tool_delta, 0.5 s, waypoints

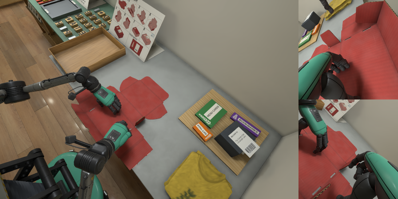R -95 624 207, 8 98 18, 46 -20 87, 47, tips 15 4 123, 15 89 124, 6 44 75, -10 40 66, -22 39 60. L -183 717 378, 1 100 0, -87 0 49, 71, tips 15 -3 124, 20 -88 125, 4 -89 125, -12 -90 122, -28 -92 108. Base. Camera 734, 4 85 52, 100 -4 0

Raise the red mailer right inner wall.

R435448523477516451501t500500500i500500500m500501500r500499500l501499500 L501503517499501500497t500497500i500500500m500500500r500500500l501500500
